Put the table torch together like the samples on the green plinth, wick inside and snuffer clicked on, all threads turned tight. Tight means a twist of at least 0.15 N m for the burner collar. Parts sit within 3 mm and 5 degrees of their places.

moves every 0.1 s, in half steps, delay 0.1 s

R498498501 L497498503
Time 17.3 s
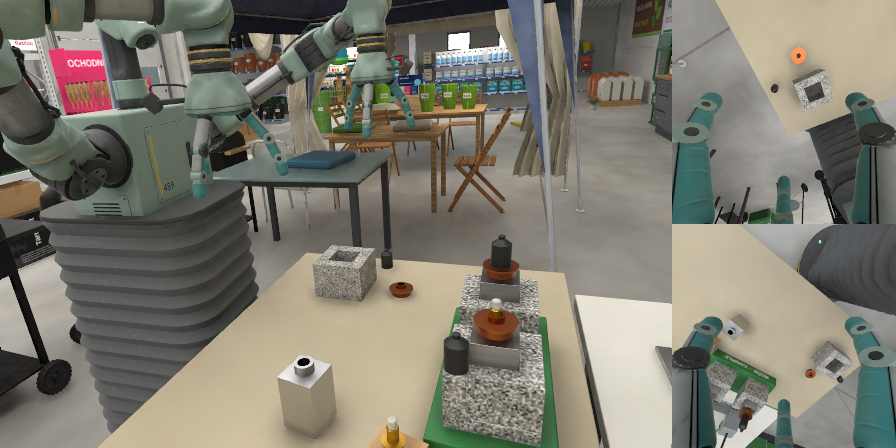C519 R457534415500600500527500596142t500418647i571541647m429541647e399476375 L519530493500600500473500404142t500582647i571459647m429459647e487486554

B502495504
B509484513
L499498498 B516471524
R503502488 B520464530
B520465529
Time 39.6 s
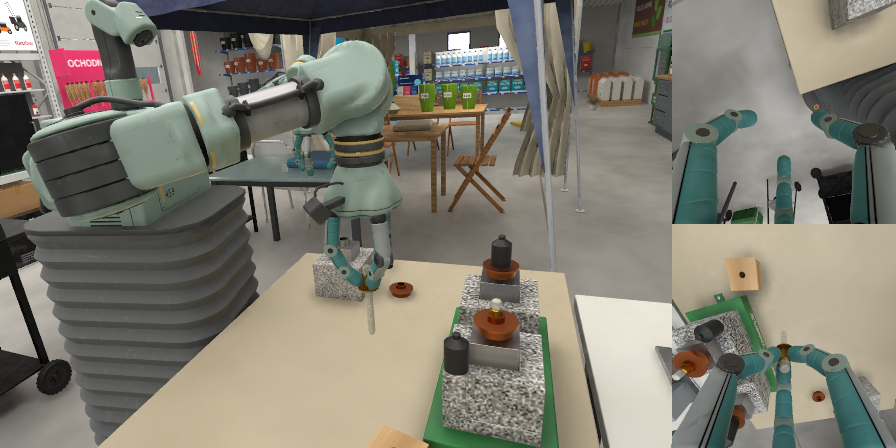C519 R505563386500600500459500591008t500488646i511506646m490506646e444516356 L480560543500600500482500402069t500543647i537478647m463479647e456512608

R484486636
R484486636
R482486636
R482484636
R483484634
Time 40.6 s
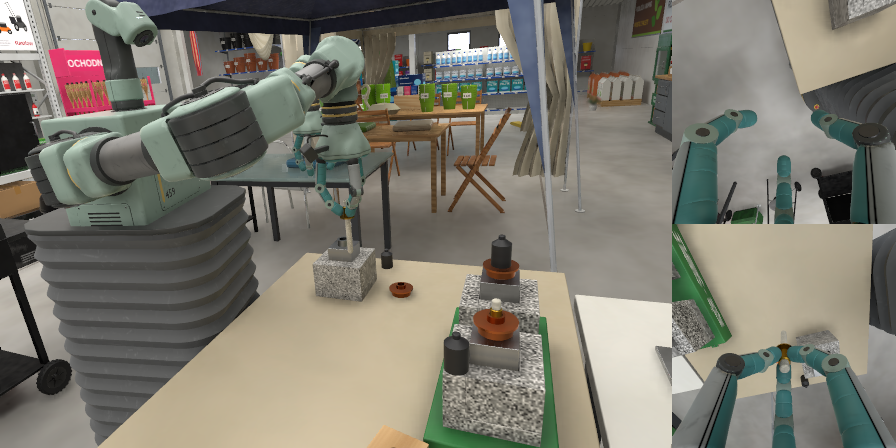C519 R500557444500600500459500591008t500488646i511506646m490506646e468513387 L480560543500600500482500402069t500543647i537478647m463479647e456512608

R483490632
R484496628
R486506614
R488516594
R491526564
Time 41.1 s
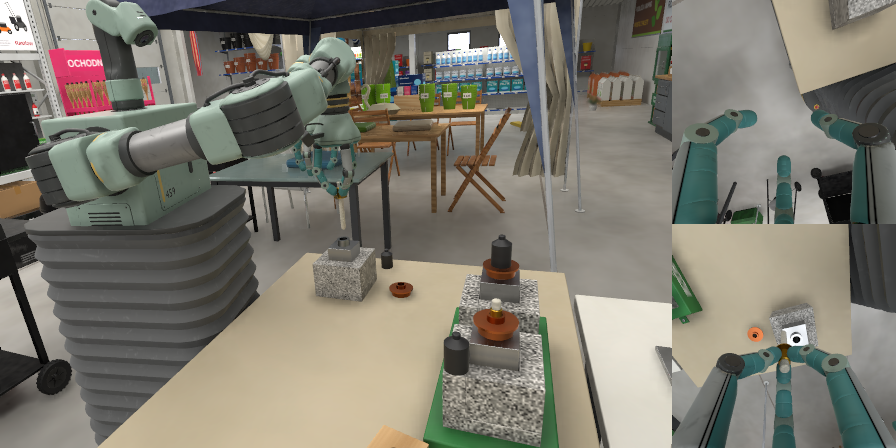C519 R497557472500600500459500591008t500488646i511506646m490506646e475513408 L480560543500600500482500402069t500543647i537478647m463479647e456512608

R494530536
R495526513
R495516503
R496508499
R496504499
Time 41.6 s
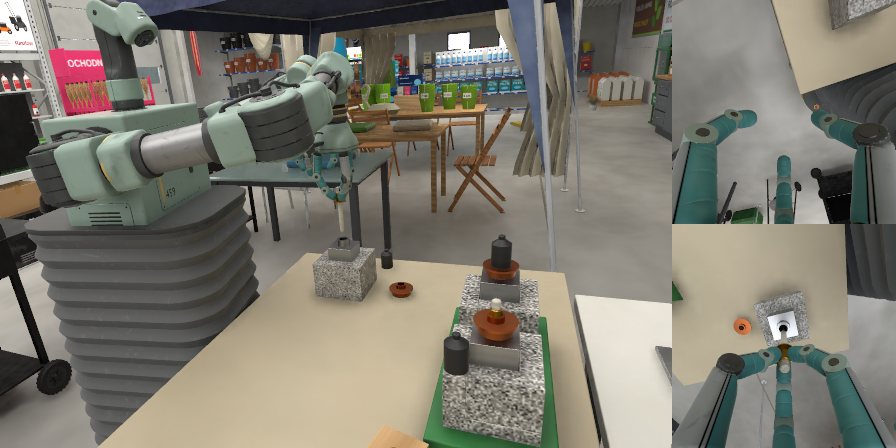C519 R497562478500600500459500591008t500488646i511506646m490506646e477517412 L480560543500600500482500402069t500543647i537478647m463479647e457512608

hold
hold
hold
R499500498
R499506498
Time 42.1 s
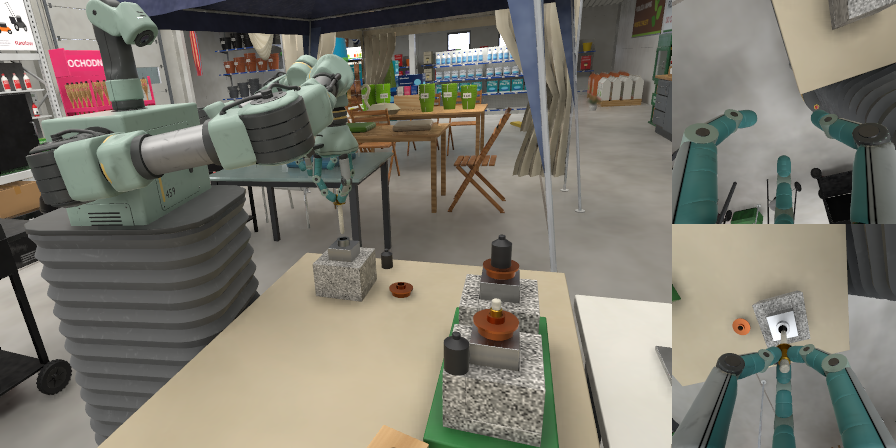C519 R497563478500600500459500591008t500488646i511506646m490506646e477518412 L480560543500600500482500402069t500543647i537478647m463479647e456512608

R500514498500500502500
R499524498
R499532498
R497544497
R497556497
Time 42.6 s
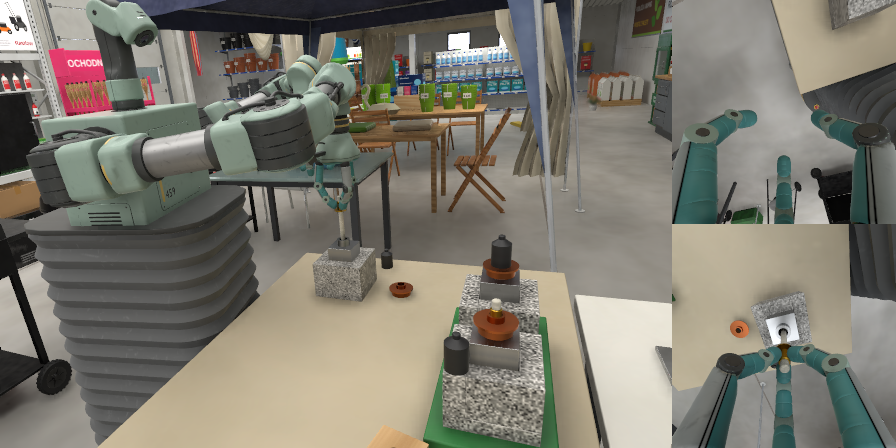C519 R497569478499600500459500591008t500488646i511506646m490506646e477522412 L480560543500600500482500402069t500543647i537478647m463479647e456512608

R497564497
R499568498
R498558500
R496544499t500509496i488493493m512493493
R496524499t500503499i496498498m504498498
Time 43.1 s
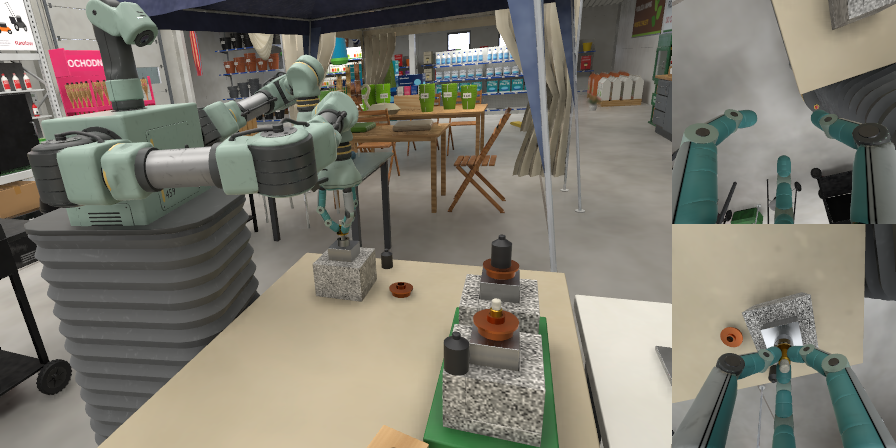C519 R497582478499600500459500591008t500488646i511506646m490506646e477531411 L480560543500600500482500402069t500543647i537478647m463479647e456512608

Rt500499500i501500500m499500500
Rt500498500i502501500m498501500
Rt500497500i503502500m497502500
Rt500496500i503502500m497502500
Rt500493500i505503500m494504500
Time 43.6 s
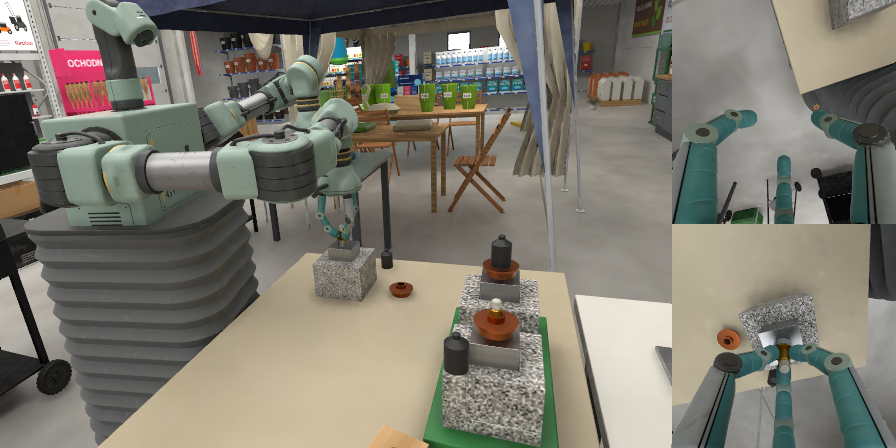C519 R497584478499600500459500591016t500484646i515508646m486507646e477532411 L480560543500600500482500402069t500543647i537478647m463479647e456512608

hold
Ri503502500
hold
R499484498t500492500i508505500m492505500
R499466498t500492500
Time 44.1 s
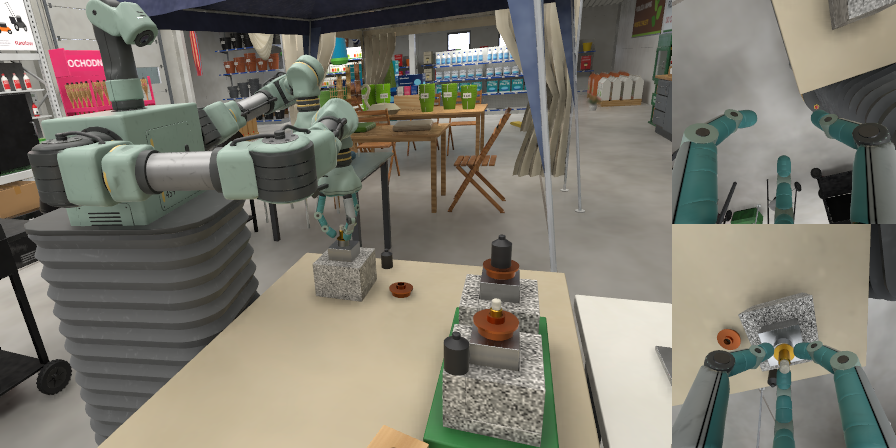C519 R497583478499600500459500591030t500476646i520512646m480511646e477532411 L480560543500600500482500402069t500543647i537478647m463479647e456512608

R497444497
R493428494
R488418481
R480416462
R466422434
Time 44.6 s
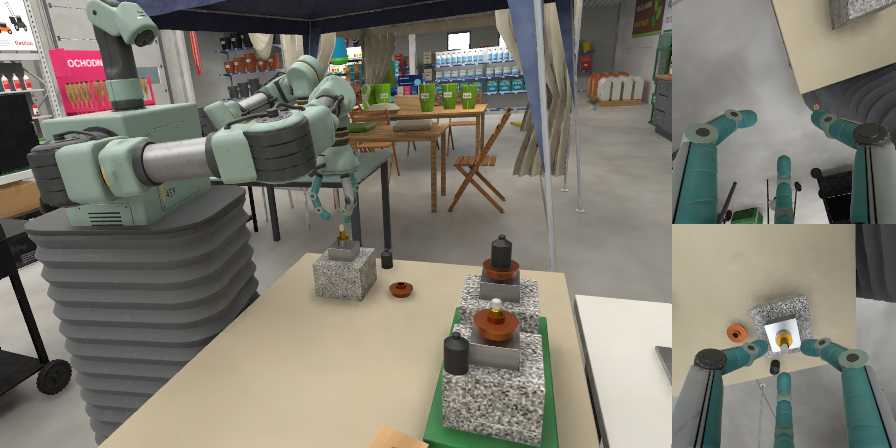C519 R496569476499600500459500591044t500470646i526515646m474515646e477522409 L480560543500600500482500402069t500543647i537478647m463479647e456512608

R453430411
R445442393
R441454383
R438462381500500500500
R436466380
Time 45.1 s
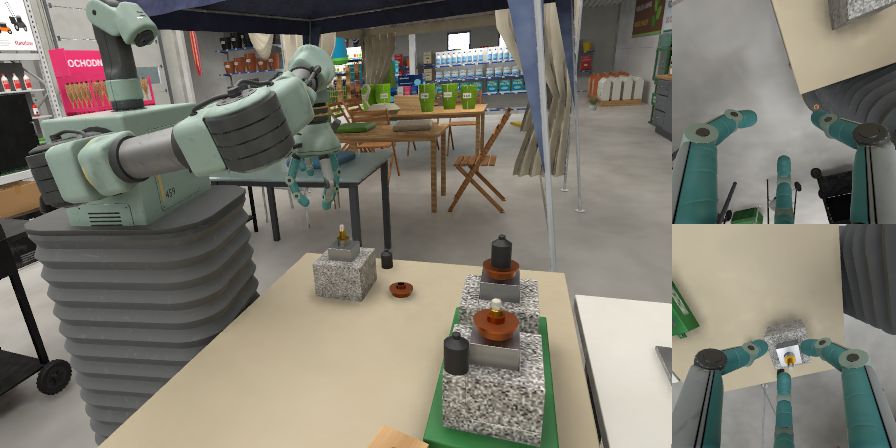C519 R485558454500600500459500591044t500470646i526515646m474515646e469514388 L480560543500600500482500402069t500543647i537478647m463479647e456512608

R436470380
R436472378
R438480381
R439492383
R447512401
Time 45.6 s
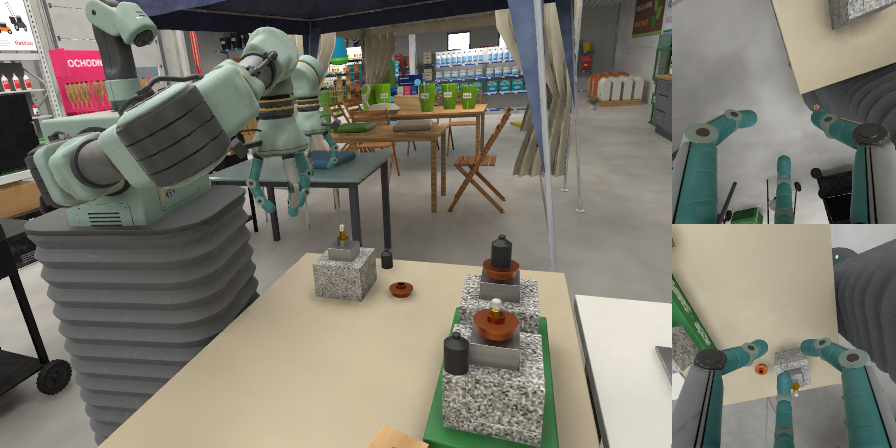C519 R472553429500600500459500591044t500470646i526515646m474515646e452513364 L480560543500600500482500402069t500543647i537478647m463479647e456512608

R459530422
R473542450498500500500
R486544472
R493532488
R497516497500500500500
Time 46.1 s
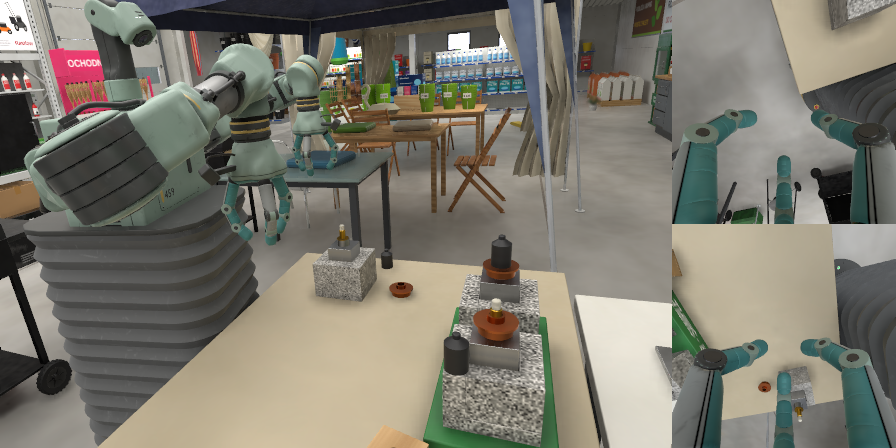C519 R467561418500600500459500591044t500470646i526515646m474515646e442518354 L480560543500600500482500402069t500543647i537478647m463479647e456512608

hold
hold
hold
L499498496500496500500
L508502483500480500500
L518508467500466500500
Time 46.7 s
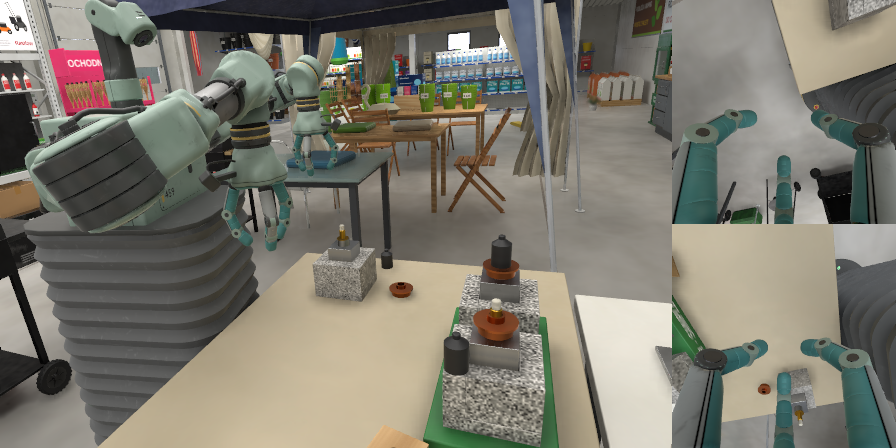C519 R467561418500600500459500591044t500470646i526515646m474515646e442519354 L481560542500600500486500401069t500543647i537478647m463479647e457512607

L531514446500456500500
L542520428500452500500
L553526408500450500500
L559530397500450498500
L563532389500452498500
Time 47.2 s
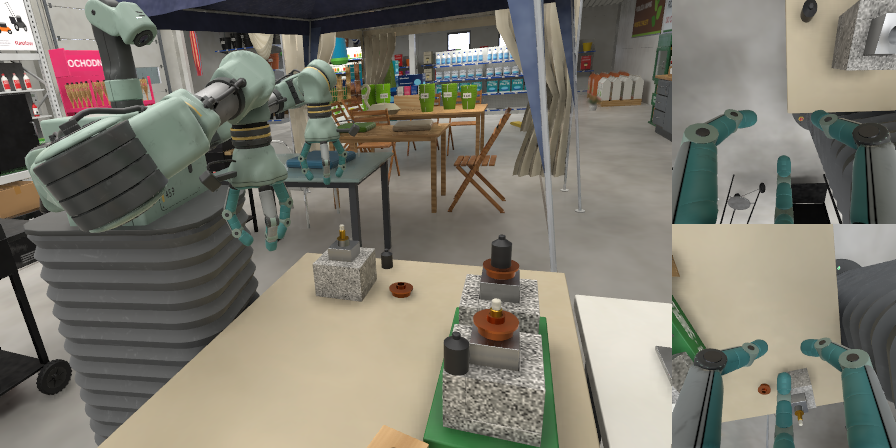C519 R467561418500600500459500591044t500470646i526515646m474515646e442519354 L490565527500600500520500402069t500543647i537478647m463479647e473512594

L565532388500452498500
R496498499 L566532386498452500500
L566532386498452500500
L566534386499452498500
L565534388500452498500
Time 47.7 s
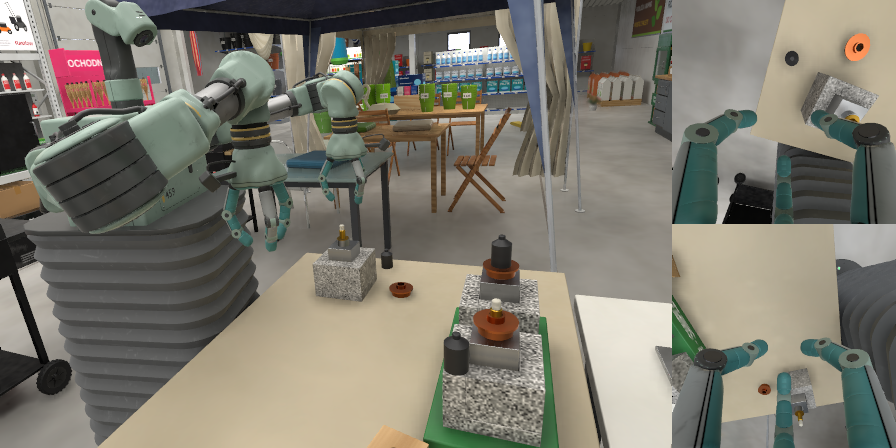C519 R467561417500600500459500591044t500470646i526515646m474515646e442519354 L505572502499600500553501415069t500543647i537478647m463479647e489516570

L565534388500452498500
L565536390500450498500
L564544394499452498500
L561556399499452498500
L554572412499452498500
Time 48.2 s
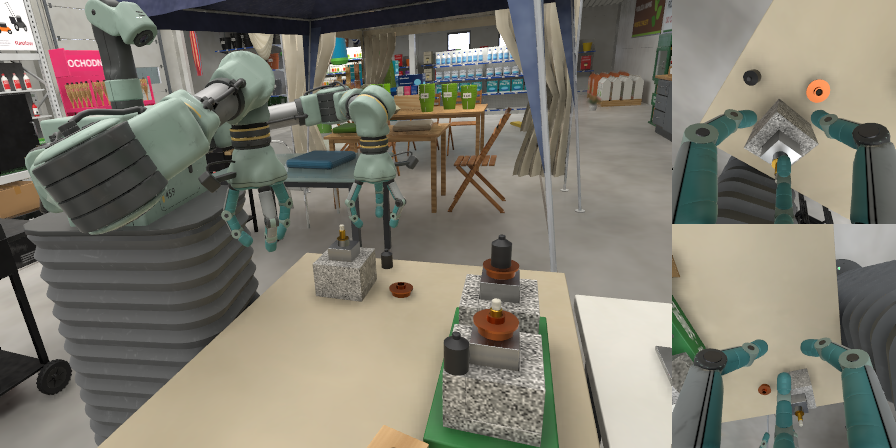C519 R467561417500600500459500591044t500470646i526515646m474515646e442519354 L520582479499600500580501440069t500543647i537478647m463479647e497523545

L544586428500452498500
L530590452500452498500
L517586471499454498500
L507568487499458498500
L503550497499468498500
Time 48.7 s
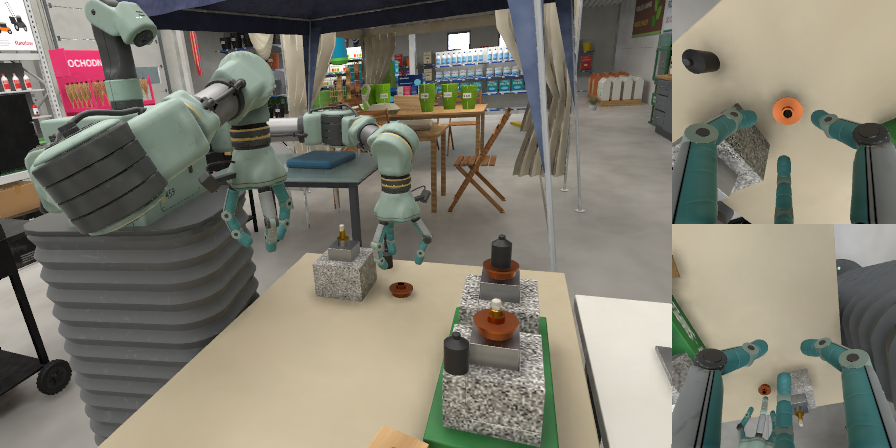C519 R467561417500600500459500591044t500470646i526515646m474515646e442519354 L526600468499600501596501471069t500543647i537478647m463479647e498536532

L500530500
L500518502500492500500
L498508501
hold
L497500503
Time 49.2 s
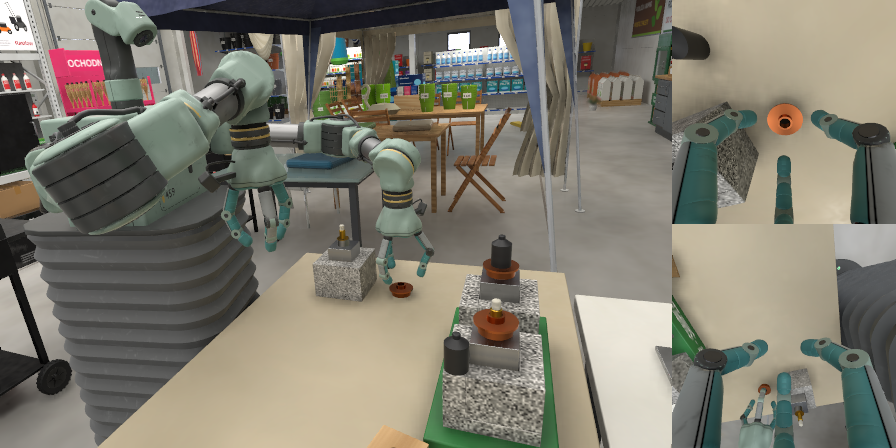C519 R467561417500600500459500591044t500470646i526515646m474515646e442519354 L527605467499600501598501479069t500543647i537478647m463479647e498539531

hold
L497498503
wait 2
L498500501
L500512500
L500524500
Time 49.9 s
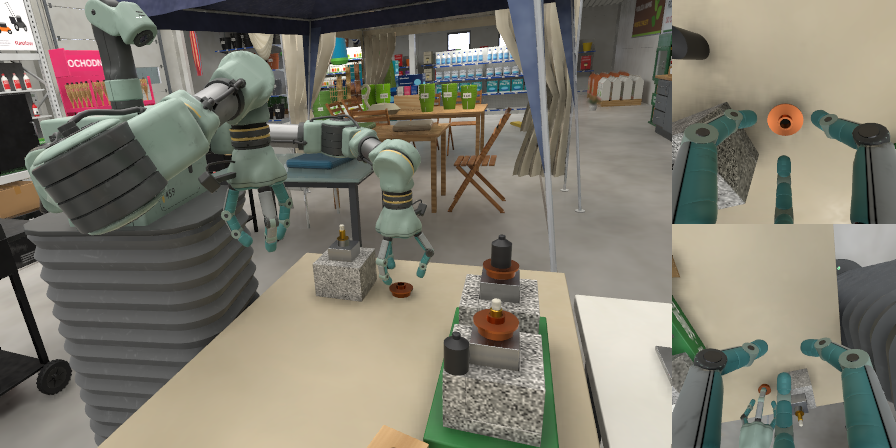C519 R467561417500600500459500591044t500470646i526515646m474515646e442519354 L527605467499600501598501479069t500543647i537478647m463479647e498540531

L500536500498500500500
L500538502t500499500i499501500m502501500
L498534501t500495499i493504499m507504499
L498524501t500495500i496503500m504502500
L498512501500500498500t500488500i490506500m510506500
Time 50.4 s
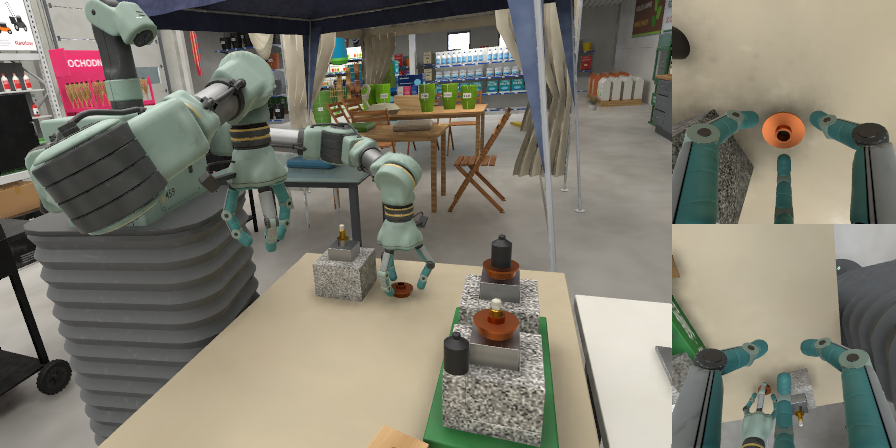C519 R467561417500600500459500591044t500470646i526515646m474515646e442519354 L527613467499600500598501479060t500539646i533481646m468481646e497545530

Lt500489500i492505500m504502500
Lt500495500i496502500m504503500
hold
Lt500495498i492504497m508505497
Lt500489497i486508495m515508495
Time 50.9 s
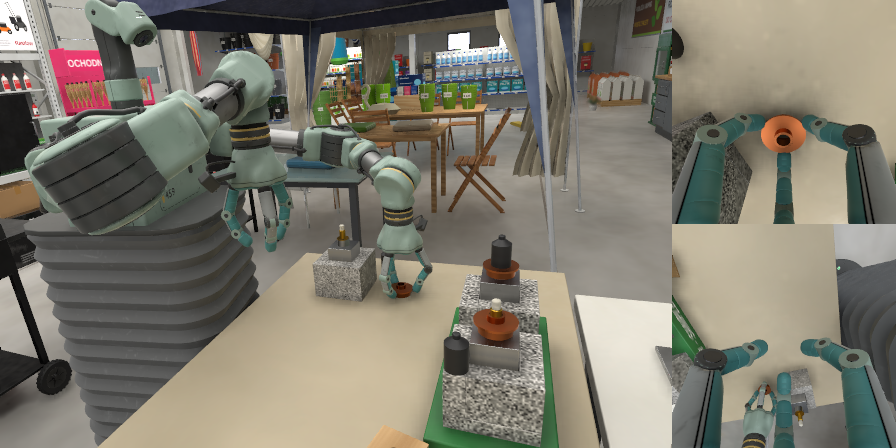C519 R467561417500600500459500591044t500470646i526515646m474515646e442519354 L527614467500600500598500479047t500531646i528484646m472484647e497545530

Lt500487495i483510493m517510493
hold
Lt500488496
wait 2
L497492503
L497476503
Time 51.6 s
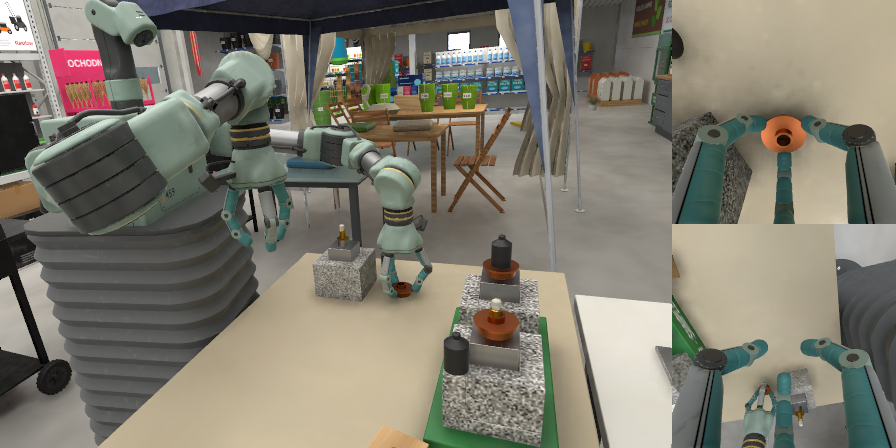C519 R467561417500600500459500591044t500470646i526515646m474515646e442519354 L527614467500600500598500479045t500530646i526484646m473485646e497545530

L495456503500494500500
L486430505500480500500
L475412511500466500500
L461394518500456500500
L447386523500452500500
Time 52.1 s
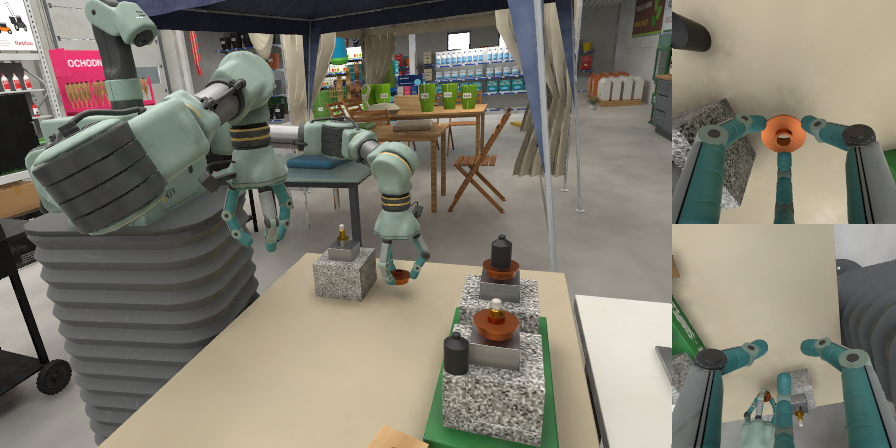C519 R467561417500600500459500591044t500470646i526515646m474515646e442519354 L525602468500600500600500492045t500530646i526484646m473485646e498537534

L436384526500450500500
L428386528500450502500
L421392531500450502500
L419400530500452502500
L421414529501452502500
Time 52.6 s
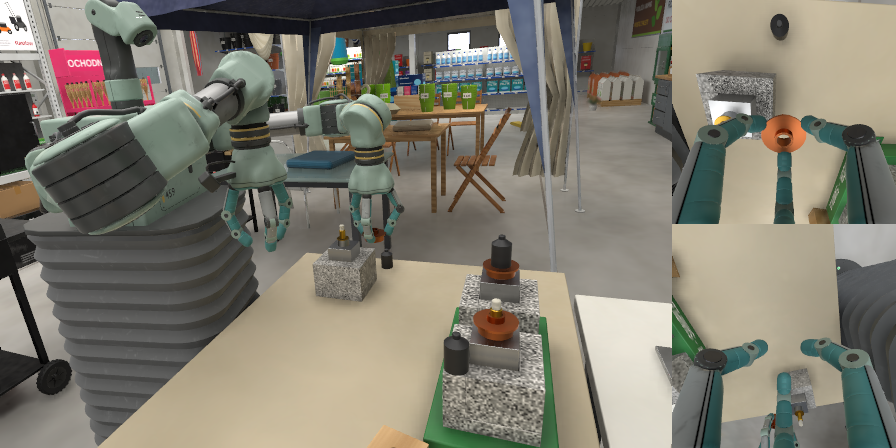C519 R467561417500600500459500591044t500470646i526515646m474515646e442519354 L511578473501600500596499528045t500530646i526484646m473485646e497525543

L428434528501452502500
L439464523502450500500
L453494518500452500500
L471518512500458500500
L484528508500468502500
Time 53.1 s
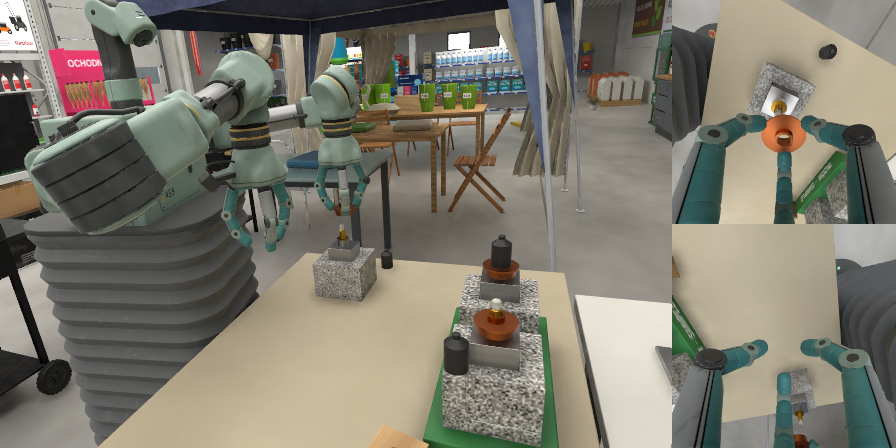C519 R466561417500600500459500591044t500470646i526515646m474515646e442519354 L498569478501600500580499560045t500530646i526484646m473485646e497524546

L493524504
L495516503
L498508501500498500500
L498504501
hold
